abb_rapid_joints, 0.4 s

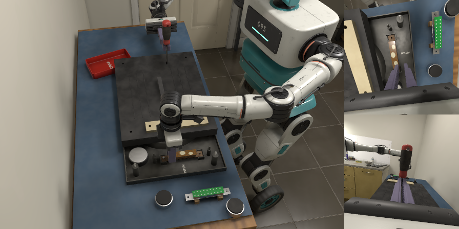R joints 101 81 -118 109 7 48 -110, 447 -183 225, 27 96 -6, 96 -27 0, 5. L joints 93 23 -95 54 -85 89 -165, 609 205 75, -1 0 -100, 27 96 0, 19. Torso joints 365. Base. Camera 901 808 1020, -30 -61 -74, -90 43 1
T_ROB_R: MoveAbsJ [100.6,81.4,-118.3,108.7,7.2,48.0,-110.4], vmax, fine, tool0;
T_ROB_R: g_MoveTo 5.0;
T_ROB_L: MoveAbsJ [92.7,22.6,-95.1,53.6,-85.3,88.8,-164.7], vmax, fine, tool0;
T_ROB_L: g_MoveTo 19.1;
Set_torso [364.8];
Set_base [0.0,0.0,0.0];

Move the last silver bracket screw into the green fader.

T_ROB_R: MoveAbsJ [100.6,81.4,-118.3,108.7,7.3,48.1,-110.5], vmax, fine, tool0;
T_ROB_R: g_MoveTo 0.0;
T_ROB_L: MoveAbsJ [91.9,14.7,-94.8,42.8,-85.6,88.4,-167.5], vmax, fine, tool0;
Set_base [0.0,-0.1,0.0];
